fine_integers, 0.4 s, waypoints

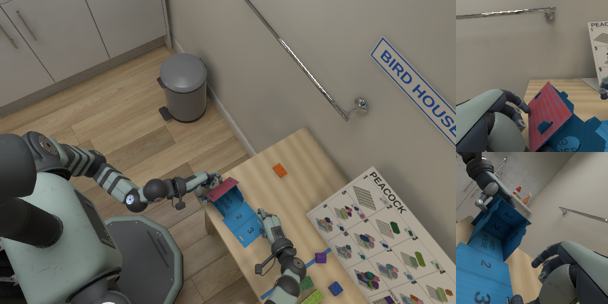R 520 -198 48, 2 49 -87, 36 81 47, 30, tips 13 10 97, 13 68 97, 5 37 61, -8 34 54. L 453 -42 59, 43 -64 -63, -89 -40 -20, 36, tips 13 -6 95, 13 -73 95, 5 -37 63, -8 -34 56. Base. Camera 264 -283 1135, 26 29 -92, 83 -55 6
52014,-19820,4804,-5470,-29146,-7756,3005,1311,976,9683,1298,6807,9745,526,3675,6106,-841,3379,5421,45339,-4182,5864,21159,-15105,11537,3601,1257,-619,9481,1287,-7286,9518,515,-3674,6254,-823,-3353,5578,0,0,0

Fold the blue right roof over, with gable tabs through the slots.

51677,-21279,2347,-7133,-30909,-6323,3302,1305,874,9572,1298,6915,9561,527,3668,6229,-841,3379,5544,45338,-4165,5850,21154,-15090,11544,3585,1246,-611,9480,1293,-7293,9513,534,-3675,6314,-824,-3431,5526,1,-5,-5
